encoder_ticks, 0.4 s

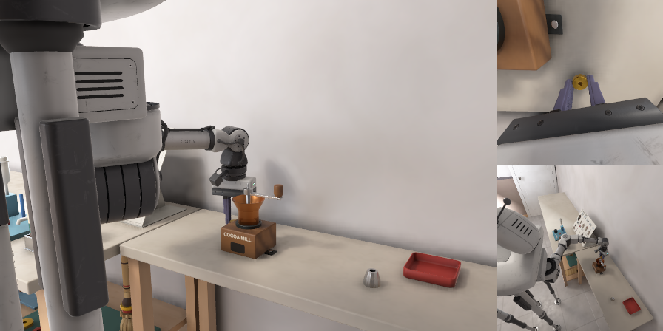R joints -76 90 94 89 -90 -86 -41, 720 294 28, 0 0 -100, -48 88 0, 27. Torso joints 598. Base. Camera -24 -544 425, 67 71 -21, 72 -69 -1
1187,3077,3122,3057,1019,1072,1577,27,598,0,0,2048

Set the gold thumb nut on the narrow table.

1188,3068,3127,3055,1027,1078,1577,0,598,0,0,2048
